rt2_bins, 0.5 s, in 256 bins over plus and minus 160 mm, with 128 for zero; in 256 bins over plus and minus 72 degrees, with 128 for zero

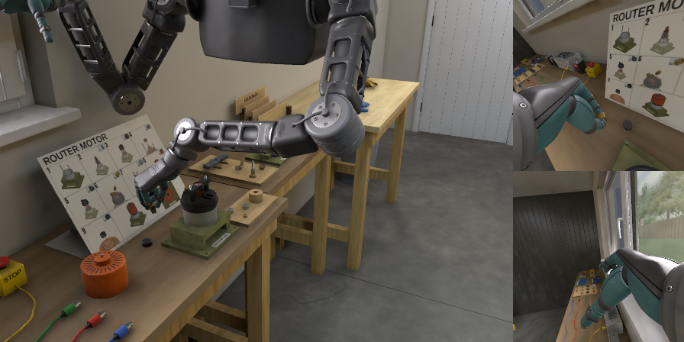R 475 -318 1425, 56 55 -62, 83 -40 39, 96, tips 15 -12 123, 21 106 124, 4 106 125, -13 107 122. L 323 -149 987, -14 -19 -97, -83 56 1, 2, tips 15 -33 124, 16 -56 125, 7 -45 63, -10 -43 55. Base. Camera 1146 597 1548, -81 -44 -40, -47 88 -1

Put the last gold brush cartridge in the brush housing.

0 128 128 128 128 128 128 0 128 128 128 128 128 128 128 128 128 128 128 128 114 139 159 128 128 91 255 128 128 128 128 128 128 128 128 128 128 128 128 128 128 128
